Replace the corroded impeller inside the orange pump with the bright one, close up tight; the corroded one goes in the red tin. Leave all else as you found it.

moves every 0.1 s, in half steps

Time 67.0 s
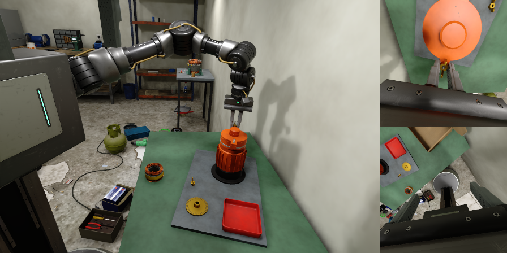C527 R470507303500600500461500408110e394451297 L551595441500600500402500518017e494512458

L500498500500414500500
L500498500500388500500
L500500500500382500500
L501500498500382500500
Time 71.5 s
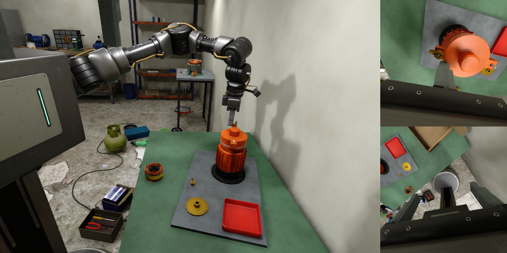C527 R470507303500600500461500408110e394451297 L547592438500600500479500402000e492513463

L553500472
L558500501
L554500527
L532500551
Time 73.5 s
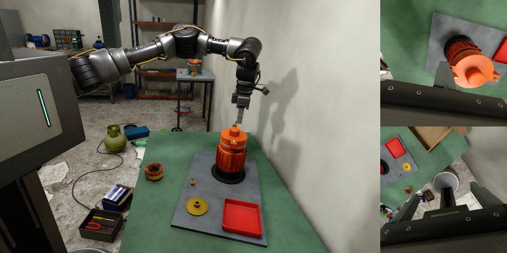C527 R471507303500600500461500408110e394451297 L556592446500600500479500402000e497514455

L442498518e456490571
L440498486e465490553
L452498460e479496530
L479498442
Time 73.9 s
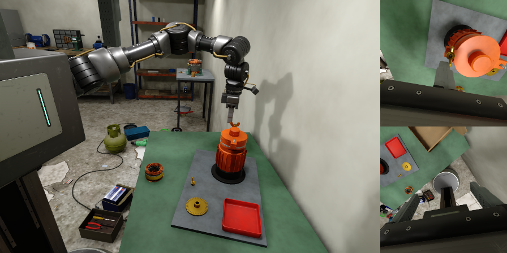C527 R470507303500600500461500408110e394451297 L545592443500600500479500402000e490512465

L506498438
L534498448
L551500468
L558500498
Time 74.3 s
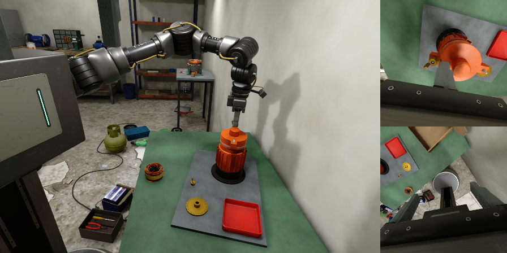C527 R470507303500600500461500408110e394451297 L552592435499600500479500402000e495512457

L553500524
L536500548
L511500558
L480498558
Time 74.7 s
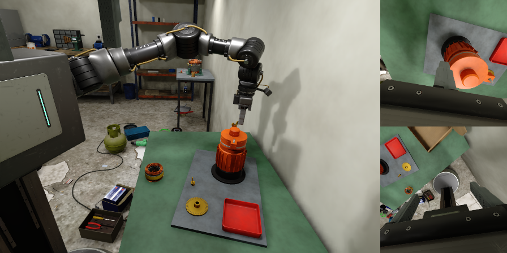C527 R471507303500600500461500408110e394451297 L557592443499600500479500402000e498513452

L458498545
L442498518e459490569
L444496491
L464484482
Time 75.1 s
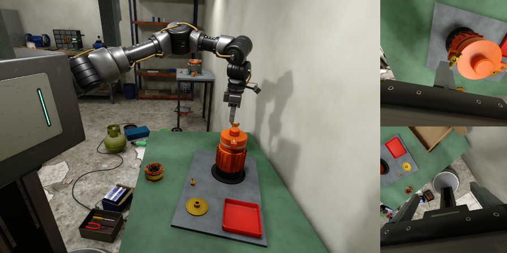C527 R470507304500600500461500408110e394451297 L547591446500600500479500402000e491512464

L489474484500500500534
L518476478
L534488472
L529496476
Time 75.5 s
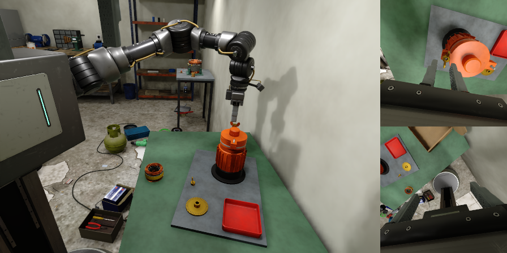C527 R470507303500600500461500408110e394451297 L551588442500600500479500402034e492510460

hold
hold
hold
hold
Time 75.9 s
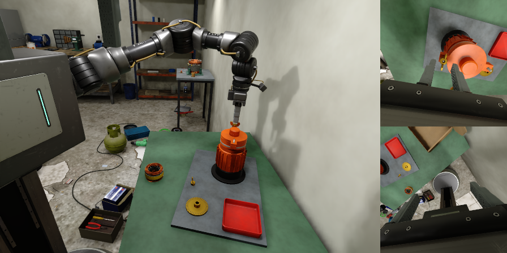C527 R470507303500600500461500408110e394451297 L552587441500600500479500402034e494510458

hold
hold
hold
L498500499
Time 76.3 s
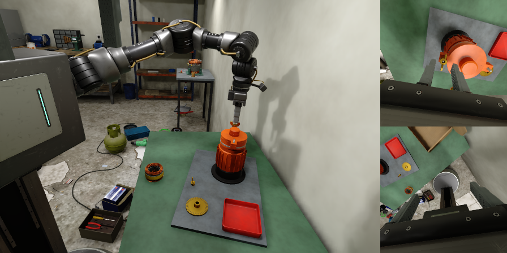C527 R471507303500600500461500408110e394451297 L552587441500600500479500402034e493510458

hold
L500506500
L500516500
L499526502
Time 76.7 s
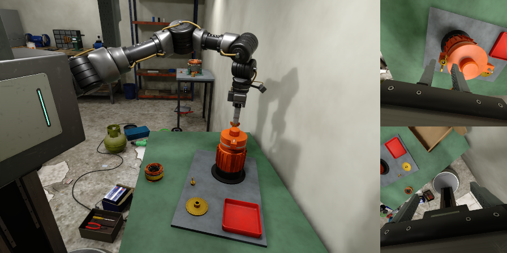C527 R470507303500600500461500408110e394451297 L552589441500600500479500402034e494511458

L499530502
L499528502
L500518500
L499510497
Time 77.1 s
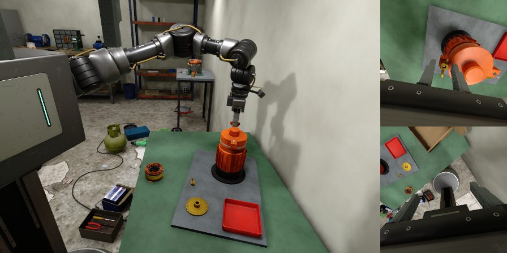C527 R471507303500600500461500408110e394451297 L551594442500600500479500402034e494514459

hold
hold
hold
L500498500500500500466
hold
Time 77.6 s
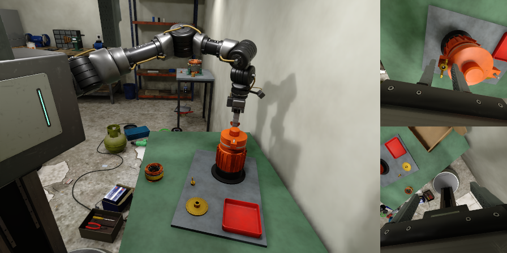C527 R470507303500600500461500408110e394451297 L551594441500600500479500402032e494514459

hold
L500500500
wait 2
L500498500
L500492500
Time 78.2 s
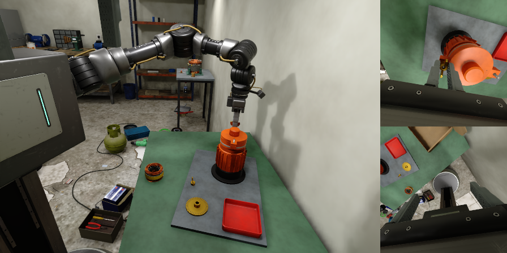C527 R470507303500600500461500408110e394451297 L552594441500600500479500402017e494514459

L498490499
hold
hold
hold
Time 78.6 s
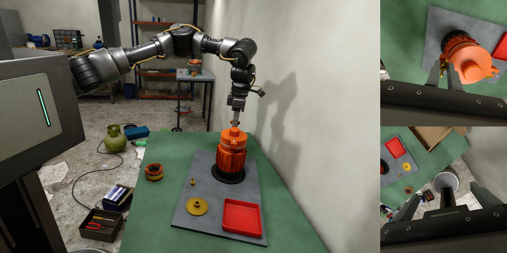C527 R470507303500600500461500408110e394451297 L551593441500600500479500402017e494513459

hold
L496478500
L483460497
L447456486e468474537
L410470477e451474559
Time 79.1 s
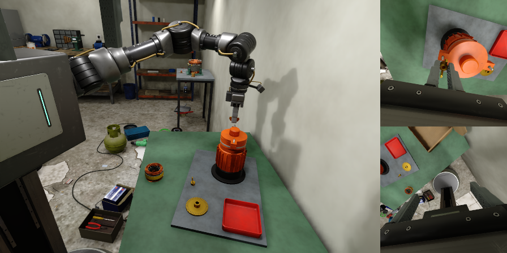C527 R471507303500600500461500408110e394451297 L548588440500600500479500402017e491510462

L380486473e441482572
L370496471e444498571
L366506469e451510564
L371514469e457514554
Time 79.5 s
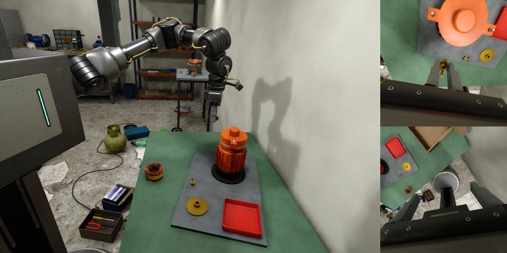C527 R470507303500600500461500408110e394451297 L524586435501600500479501402017e481509476

L375534474e467526545
L384558482e476538539
L408586492e490554531
L433610501e501564522
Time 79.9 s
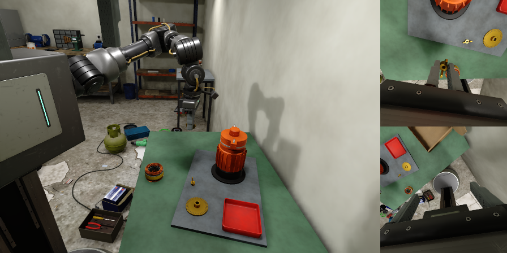C527 R470507303500600500461500408110e394451297 L503596431501600501479501402017e476516483

L463624510
L482630514e509574508
L494630517e507576511
L496628518e507584504
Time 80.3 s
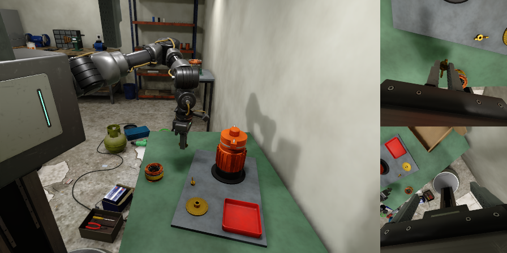C527 R471507303500600500461500408110e394452297 L498621433499600500479500402017e478529485

L498614518e505572503
Re501500498 L500600512e506562499
Re502496497 L501578506e505546496
L500562500e506536494
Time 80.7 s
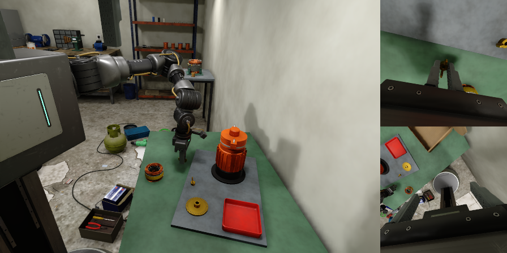C527 R470507303500600500461500408110e394451297 L497641436500600500479500402017e479542485

L501540498e504522498
L501522498e501516498
L500508500e500506500
hold
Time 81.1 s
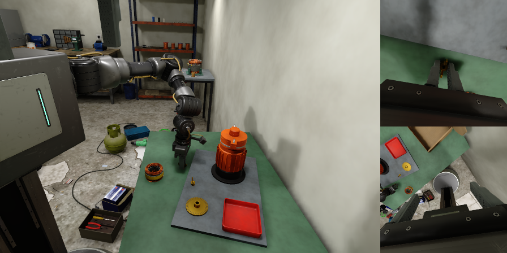C527 R470507303500600500461500408110e395451297 L498646436500600500479500402017e479545484

hold
hold
L498502499500500500511
hold
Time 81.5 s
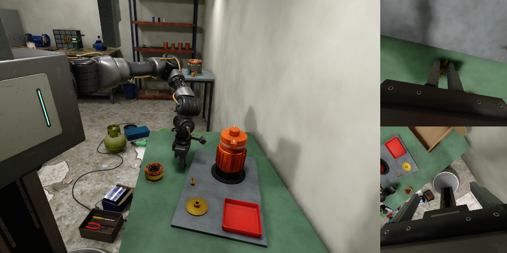C527 R470507303500600500461500408110e395451297 L498646436500600500479500402017e479545484

hold
hold
L500500500
hold
L500486500
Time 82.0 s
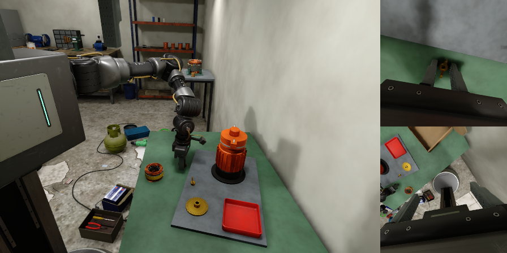C527 R470507303500600500461500408110e395451297 L498647436500600500479500402028e480545484

L500464500
L501432498500500500532
L504404498
L507382497
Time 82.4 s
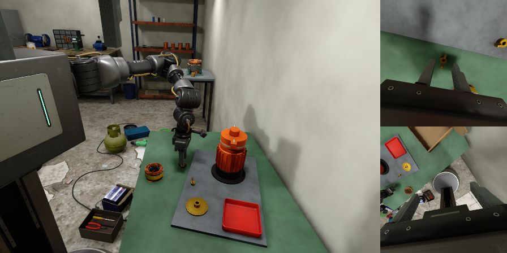C527 R471507303500600500461500408110e395451297 L498635436500600500479500402044e477542487

L511370497e485454512
L513374498e492442502
L515388498e497432493
L517404496e499426490
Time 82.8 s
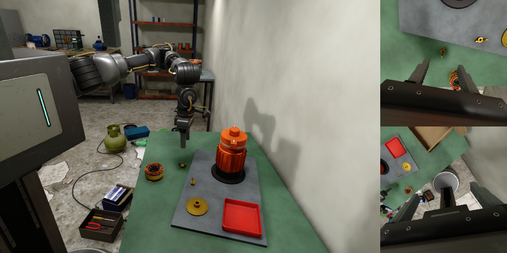C527 R470507303500600500461500408110e395451297 L500612435501600500479500402060e475532488

L529406495e503418480
L551402489e510412469
L578406485e522416453
L603420479e536424435
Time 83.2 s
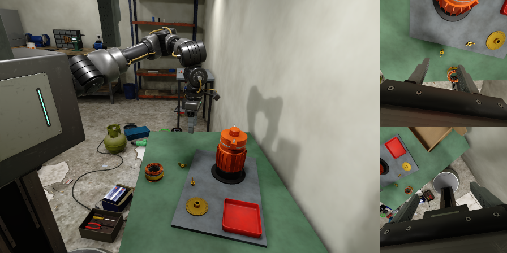C527 R470507303500600500461500408110e395451297 L509594434500600500479500402060e476516483

L618446477e549440422
L626470475e557456413
L624486476e559472409
L613496478e555484412
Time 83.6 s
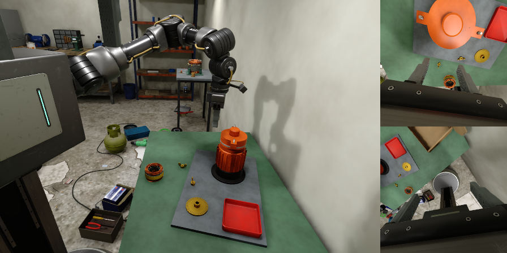C527 R471507303500600500461500408110e394451297 L532586429499600500479500402060e486506467

L593500480e548494419
L572502486e536498435
L547502492
L524502496
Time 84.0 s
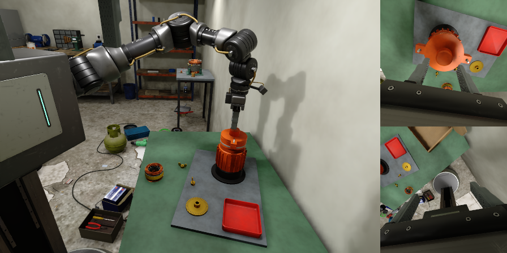C527 R471507303500600500461500408110e394451297 L547586426500600500479500402060e494505453

hold
hold
hold
L500514500
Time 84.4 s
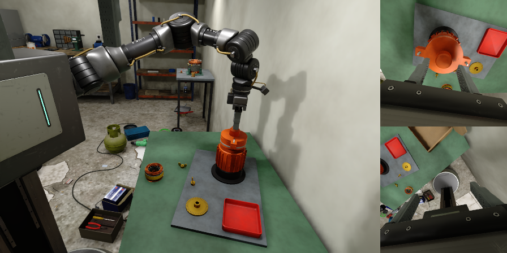C527 R470507303500600500461500408110e395451297 L548586426500600500479500402060e494505453

L500528500
L499542502
L499542502
L499532502
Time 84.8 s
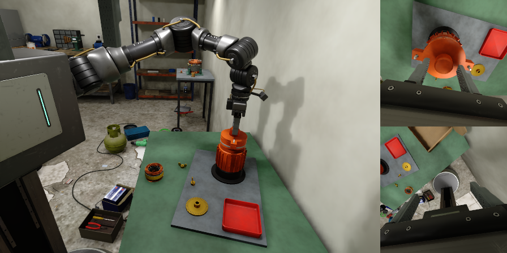C527 R471507303500600500461500408110e395451297 L548592426500600500479500402060e495509454

L498518499
L498508499
hold
hold
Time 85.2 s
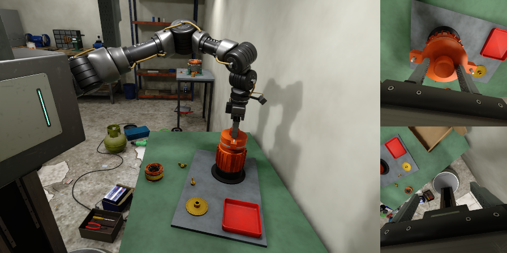C527 R470507303500600500461500408110e395451297 L548595426500600500479500402060e495510454

L500498500500500500460
L500498500500500500460
L501498498500500500460
L501500498500500500460
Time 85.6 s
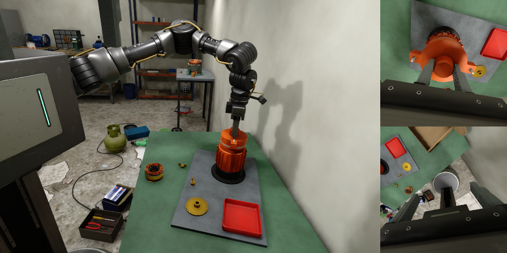C527 R470507303500600500461500408110e395451297 L548595426500600500479500402040e495510454

L500500500500500500490
L500500500500500500490
L500498500500500500490
L500492500
L500484500
L498472499
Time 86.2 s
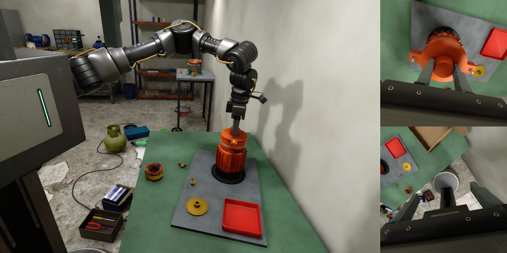C527 R471507303500600500461500408110e395451297 L548594426500600500479500402040e495510454

L498464499
L498468499
hold
hold
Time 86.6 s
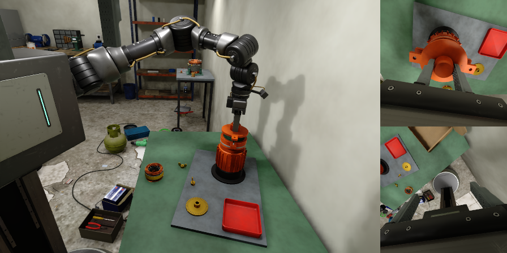C527 R470507303500600500461500408110e395451297 L548589426500600500479500402040e495508454

hold
L500486519
L500474542
L503476582e481492531
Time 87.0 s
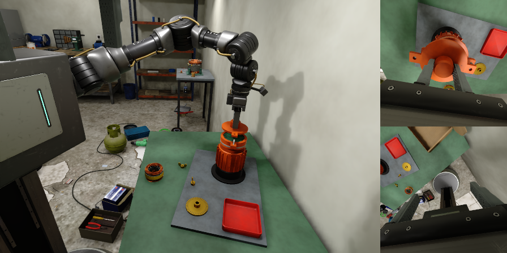C527 R471507303500600500461500408110e395451297 L549587431500600500479500402040e494507455

L506486612e478498538
L508496635e479506541
L509500640e484514537
L509512640e494528529
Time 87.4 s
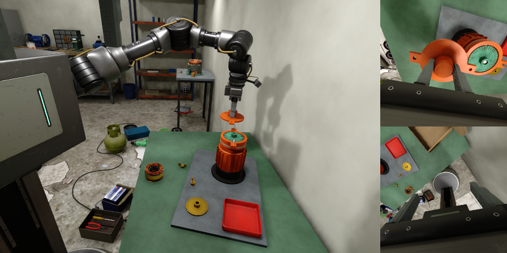C527 R471507303500600500461500408110e395451297 L550587457500600500479499402040e490508463

L508528635e501538522
L507556622e509556515
L506584605e518570509
L505610579e518588509
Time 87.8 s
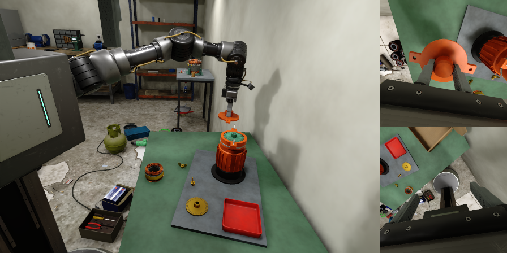C527 R471507303500600500461500408110e394452297 L552599479500600500479500402040e491518466

L505626557e518596504
L502634534e517600499
L500636519e517600492
L499626506e513596482
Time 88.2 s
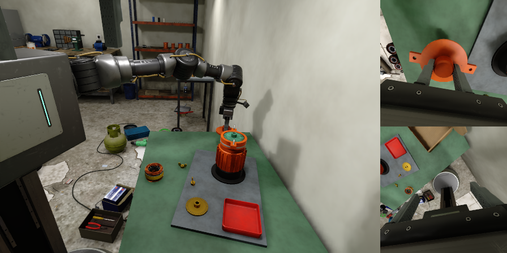C527 R471507303500600500461500408110e394451297 L552625486500600500479500402040e495537465

L498614503e512588477
L498590499e509570478
L498568496e505554480
L499540497e504532486
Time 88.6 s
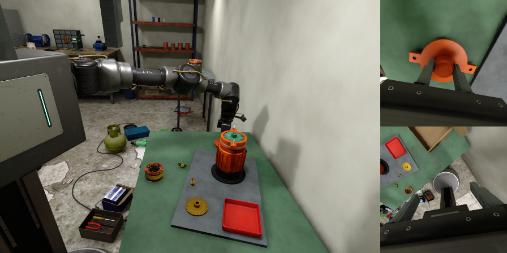C527 R471507303500600500461500408110e395452297 L552641486500600500479500402040e497552461

L499520497e502518489
Le500506496
L498500499
hold
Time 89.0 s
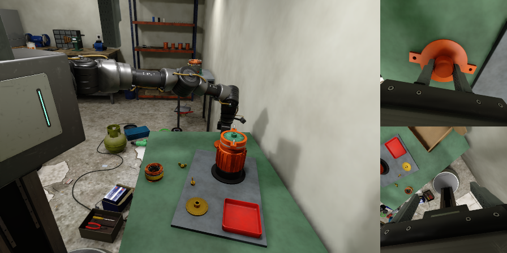C527 R470507303500600500461500408110e395451297 L552644486500600500479500402040e497554460

hold
L500502500500500500511
hold
hold
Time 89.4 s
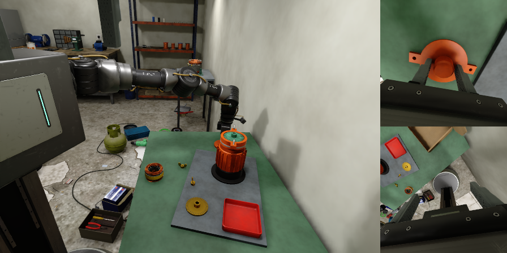C527 R470507303500600500461500408110e395452297 L552644486500600500479500402051e497554460

hold
L500486500
L498462499
L498428499500500500493
L498398499
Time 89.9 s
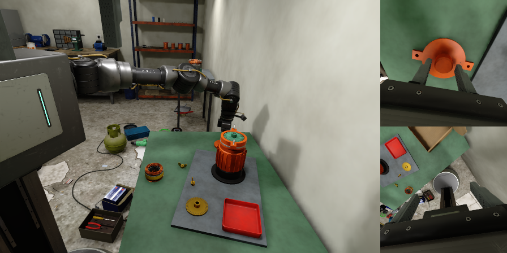C527 R471507303500600500461500408110e395452297 L552638486500600500479500402051e496549462

L500378493
L498366487e488410519
L496364472
L495368459
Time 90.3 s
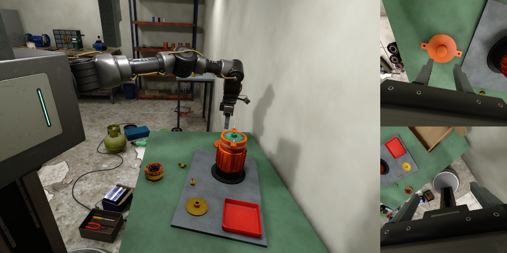C527 R471507303500600500461500408110e395451297 L552613484500600500479500402044e494533467

L495380436
L493394413
L492418391
L491444374
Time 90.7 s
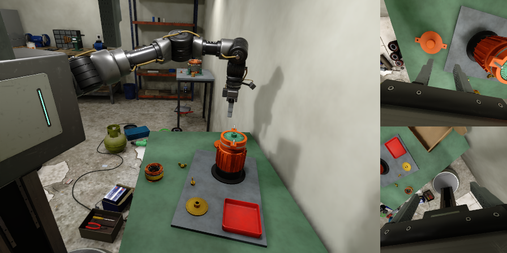C527 R470507303500600500461500408110e395451297 L551592469501600500479500402044e491518467

L491472367
L491488363e510474469
L491498367e514472459
L492500377e516474456
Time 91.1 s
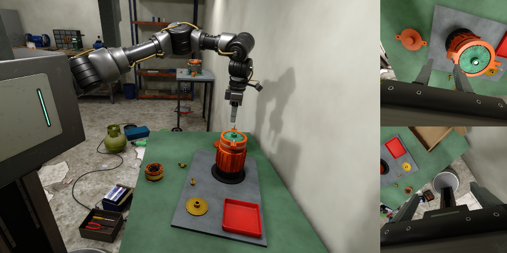C527 R471507303500600500461500408110e395452297 L549589443500600501479501402044e492511461

L492500399
L493500420
L497502448
L499502476
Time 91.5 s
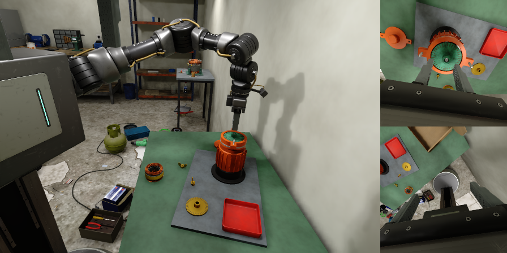C527 R470507303500600500461500408110e395451297 L548589428500600501479501402044e495509455

hold
hold
L500498500
L500500500
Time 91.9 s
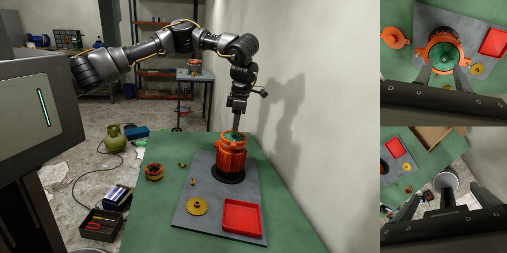C527 R470507303500600500461500408110e395451297 L548589426500600500479500402044e495510454

L501512498
L500528500
L500538500
L500540500
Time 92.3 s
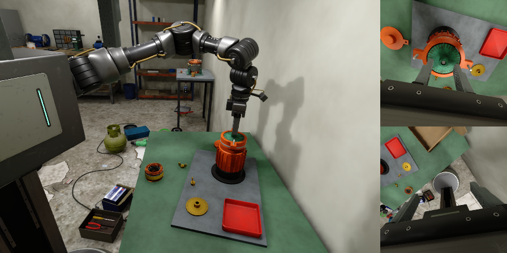C527 R470507303500600500461500408110e395451297 L548593426500600500479500402044e496512455

L500530500
L500518500
L500508500
hold
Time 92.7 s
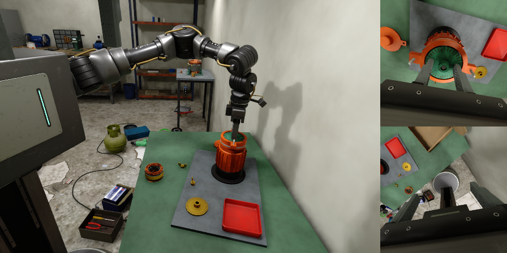C527 R471507303500600500461500408110e395451297 L548598426500600500479500402044e497515455

hold
L500498500500500500460
L500498500500500500460
L498498499500500500460
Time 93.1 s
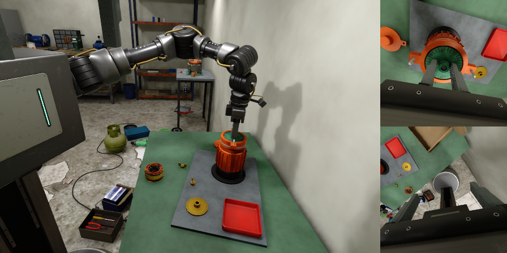C527 R471507303500600500461500408110e395451297 L548598426500600500479500402023e496515455

L498500499500500500470
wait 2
L500498500
L500490500
L500478500
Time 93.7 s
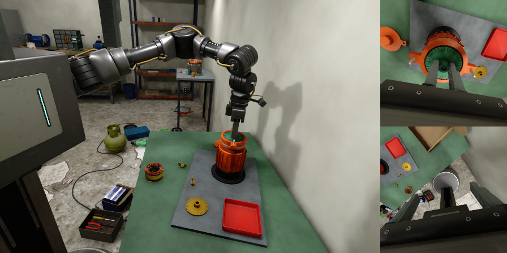C527 R471507303500600500461500408110e395451297 L548597426500600500479500402022e496514455

L498462499
L498454499e492472495
L498466499
L500484500
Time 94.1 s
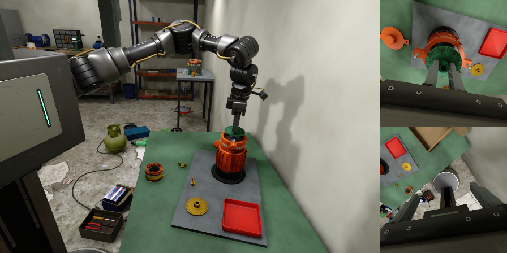C527 R470507303500600500461500408110e395452297 L548591426500600500479500402022e495510454

L500494500
hold
hold
hold
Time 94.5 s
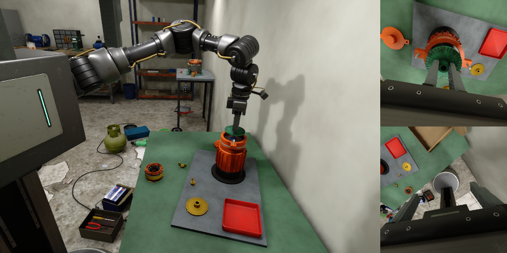C527 R471507303500600500461500408110e395452297 L548590426500600500479500402022e495510454

hold
L497496498
hold
hold
hold
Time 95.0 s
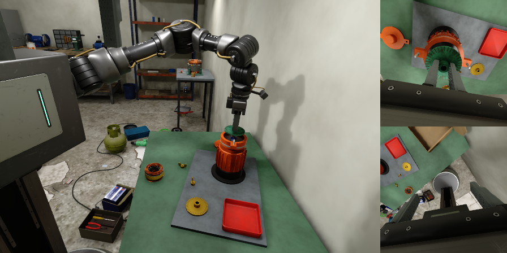C527 R471507303500600500461500408110e395452297 L548590426500600500479500402022e495510454

L500486486
L501474465
L501474430e511474452
L501486400e516474432
